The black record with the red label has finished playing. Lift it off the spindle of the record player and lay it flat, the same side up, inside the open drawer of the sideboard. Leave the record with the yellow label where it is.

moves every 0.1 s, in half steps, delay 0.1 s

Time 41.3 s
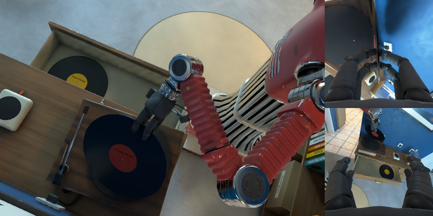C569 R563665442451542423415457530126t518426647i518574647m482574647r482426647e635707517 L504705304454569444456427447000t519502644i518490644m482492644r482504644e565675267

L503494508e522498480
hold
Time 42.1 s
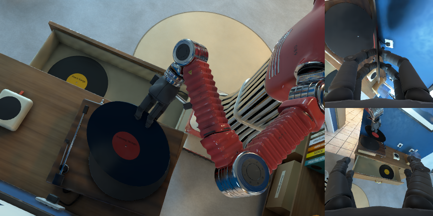C569 R563665442451542423415457530126t518426647i518574647m482574647r482426647e635707517 L506702315453569445455427448000t519502644i518490644m482492644r482504645e561666273

L513494606500506500500e481452548
L515496610500506498500e486438557
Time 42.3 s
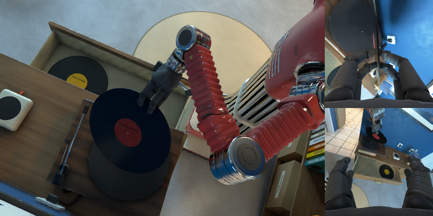C569 R563665442451542424415457530126t518426647i518574647m482574647r482426647e635707517 L508701325451569446454427449000t519502644i518490644m482492644r482504645e557660280

L515494612500508500500e495426564
L515496610500508500500e501430566
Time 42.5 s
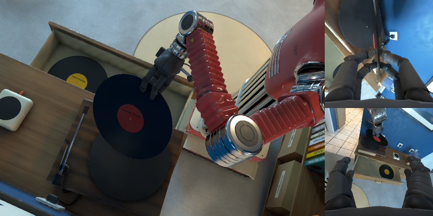C569 R563665442451542424415457530126t518426647i518574647m482574647r482426647e635707517 L509700337451569447453428450000t519502644i518490644m482492644r482504645e553653290

L515500610500506500500e497450566
L515504610500506500500t500471478i500537475r500460465e497462568
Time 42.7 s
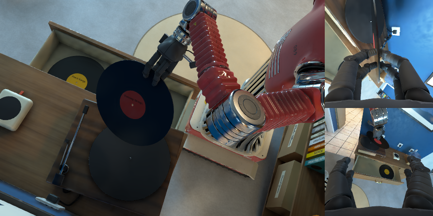C569 R563665442451542424415457530126t518426647i518574647m482574647r482426647e635707517 L511700348449569448451427451000t519502644i518490644m482492644r482504645e552645301

L517510612500508500500e503464571
L517512610500508500500e501478566
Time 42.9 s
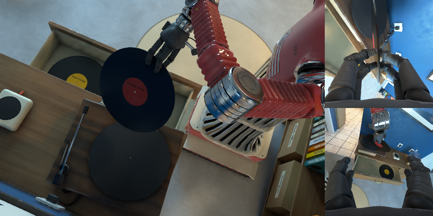C569 R563665442451542424415457530126t518426647i518574647m482574647r482426647e635707517 L513701360448569450450428452000t519502644i518490644m482492644r482504644e551640313

L515516606500508500500e498496562
L512522604500508500500e496504558
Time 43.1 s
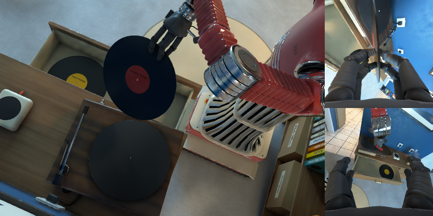C569 R563665442451542423415457530126t518426647i518574647m482574647r482426647e635707517 L515702372447569451449428454000t519502644i518490644m482492644r482504644e551638324

L510528602500508500500e496510556
L507546593500508500500e493520550
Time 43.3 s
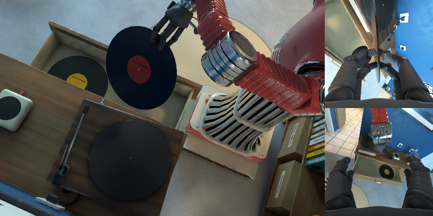C569 R563665442451542424415457530126t518426647i518574647m482574647r482426647e635707517 L516704382445569453447428455000t519502644i518490644m482492644r482504644e550639335

L502570583500508500500e491530545
L495586566500508500500
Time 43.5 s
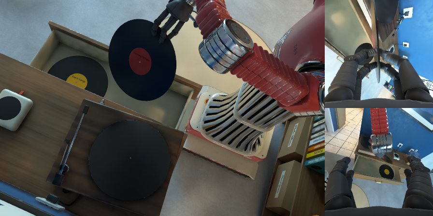C569 R563665442451542423415457530126t518426647i518574647m482574647r482426647e635706517 L517710392444569454446428457000t519502644i518490644m482492644r482504644e549642344

L493596554m500538474
L486602537500504502500
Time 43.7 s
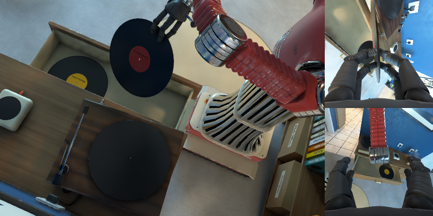C569 R563665442451542424415457530126t518426647i518574647m482574647r482426647e635707517 L517719398444569455445428458000t519502644i518490644m482492644r482504644e549647351

L481608524
L480608514
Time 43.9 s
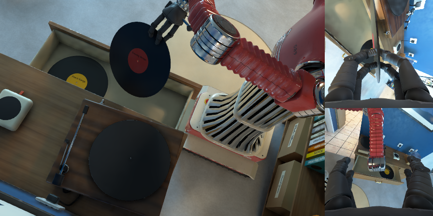C569 R563665442451542424415457530126t518426647i518574647m482574647r482426647e635707517 L515730401443569456445428458000t519502644i518490644m482492644r482504644e547654357

L485606509
L489600505
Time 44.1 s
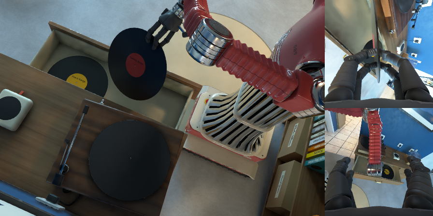C569 R563665442451542424415457530126t518426647i518574647m482574647r482426647e635707517 L513742402443569456445428458000t519502644i518490644m482492644r482504644e546662360

L494594499500500500500
L494584495
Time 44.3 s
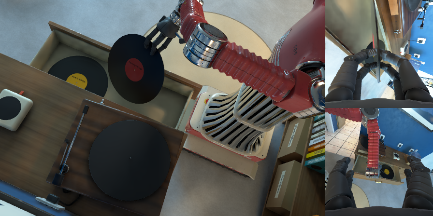C569 R563665442451542424415457530126t518426647i518574647m482574647r482426647e635707517 L513752402443569456445428458000t519502644i518490644m482492644r482504644e545669362

L495578493
L493562493
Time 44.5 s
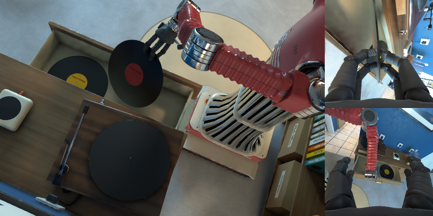C569 R563665442451542424415457530126t518426647i518574647m482574647r482426647e635707517 L512761401443569456445428458000t519502644i518490644m482492644r482504644e545675362

L495554489
L502544482502502498500t500471477i500537476m500537475r500459464e484518458
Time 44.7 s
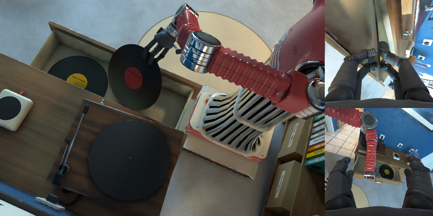C569 R563665442451542424415457530126t518426647i518574647m482574647r482426647e635706517 L512767400443569456445428458000t519502644i518490644m482492644r482504644e545680363

L511540473505504494500e478518437
L517542468505508492500e477510425
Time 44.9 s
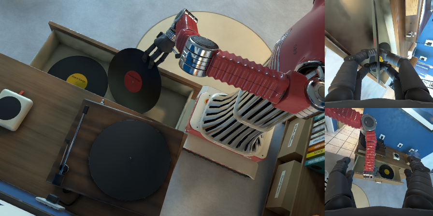C569 R563665442451542423415457530126t518426647i518574647m482574647r482426647e635706517 L512771398443570457444429458000t519502644i518490644m482492644r482504644e544683361

L524546462505512490500e479510426
L526548462505514490500e480520416
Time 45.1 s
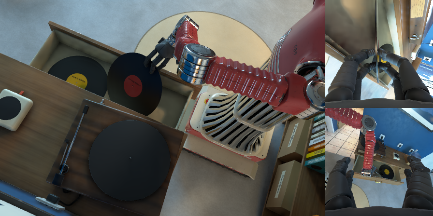C569 R563665442451542423415457530126t518426647i518574647m482574647r482426647e635707517 L515776394444573461440432459000t519501644i518489644m482491644r482503644e542685356

L526552462505514490500e484526418
L524554460505516490500t500472478i500539474m500539473r500461465
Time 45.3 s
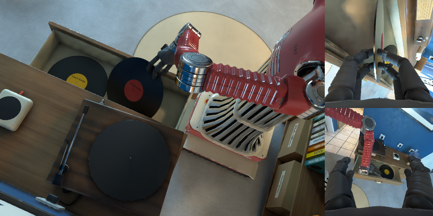C569 R563665442451542423415457530126t518426647i518574647m482574647r482426647e635707517 L518781390444576465436434461000t519501644i518489644m482490645r482502644e541688350

L522550462505516490500e491518415
L524552462505518488500t500473479m500541471e495532411
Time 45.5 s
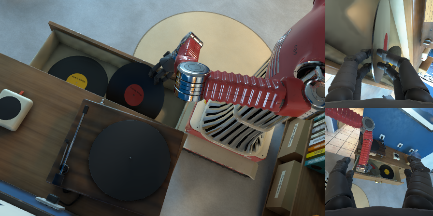C569 R563665442451542423415457530126t518426647i518574647m482574647r482426647e635707517 L520786385445578470431437463000t519500643i518488645m482490645r482502644e540691344

L522554462505518488500e499530413
L522550466505518488500t500473480i500541472m500543469r500462466e503530414
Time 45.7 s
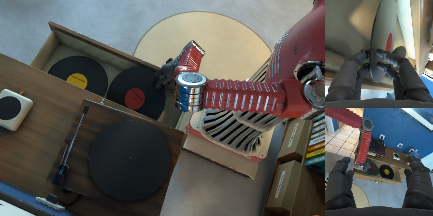C569 R563665442451542423415457530126t518426647i518574647m482574647r482426647e635707517 L523791381446580475427440467000t519500643i518488645m482488646r482502644e539695337

L521546470503518488500t500474481i500541471m500544467e506528418
L523546472503518488500
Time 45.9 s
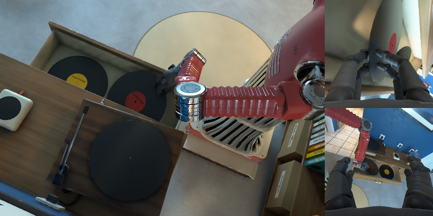C569 R563665442451542423415457530126t518426647i518574647m482574647r482426647e635707517 L526796378447582480423443471000t518499643i518487646m482487647r482502643e540699331

L523542476503518488500i500543469m500546465r500462467e509516431
L520536480503516490500t500475482m500545466e511518433
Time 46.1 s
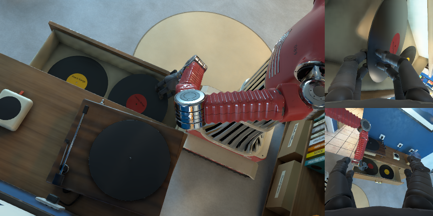C569 R563665442451542423415457530126t518426647i518574647m482574647r482426647e635707517 L528800375448584484420446476000t518499642i518486646m482487647r482502643e540701325

L515528487503512490500e510512441
L509518495501508490500e507502454
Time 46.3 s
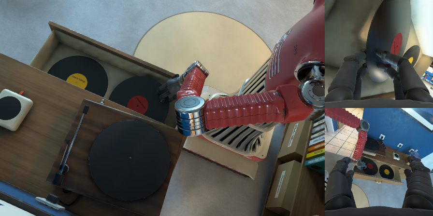C569 R563665442451542423415457530126t518426647i518574647m482574647r482426647e635707517 L530803372448584487418446480000t519499642i518485647m482486648r482502643e541704321

L504512502t500476483m500546465r500462468
hold
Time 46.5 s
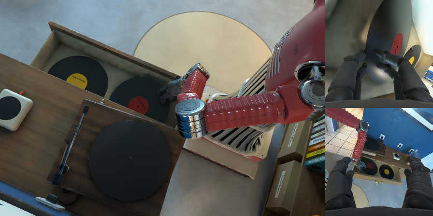C569 R563665442451542423415457530126t518426647i518574647m482574647r482426647e635707517 L531804372447584487418446482000t519499642i518485647m482486647r482502643e542706320

hold
Lt500482489i500536478m500538476r500470479
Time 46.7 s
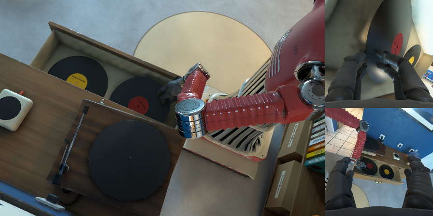C569 R563665442451542423415457530126t518426647i518574647m482574647r482426647e635707517 L531804372447584487418446482000t519499642i518485647m482486647r482502643e542706320

Lt500494497i500514495m500515495r500488495
L500508504t500501500i500500501m500501500r500500501
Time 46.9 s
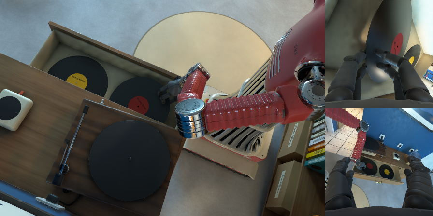C569 R563665442451542423415457530126t518426647i518574647m482574647r482426647e635707517 L531804372447584487418446482000t519499642i518485647m482486648r482502643e542706320

Lm500501500r500501500
Lt500501500i500500499m500501499
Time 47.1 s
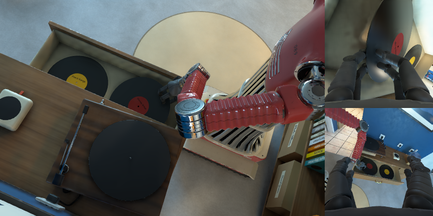C569 R563665442451542423415457530126t518426647i518574647m482574647r482426647e635707517 L531805372448585488417447482002t518500643i518483648m482483649r482503643e542706320

Lm500501499r500501500
Lt500502500i500499499m500499499r500503500
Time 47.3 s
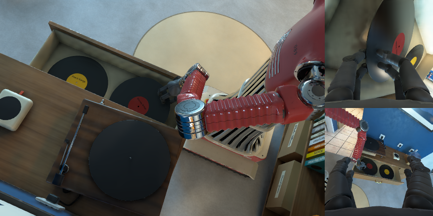C569 R563665442451542423415457530126t518426647i518574647m482574647r482426647e635707517 L531805372450586489416449482003t519501643i518482648m482483648r482504643e542706319

Lt500511502i500495499m500496499r500509502
Lt500520503i500492499m500493498r500517503
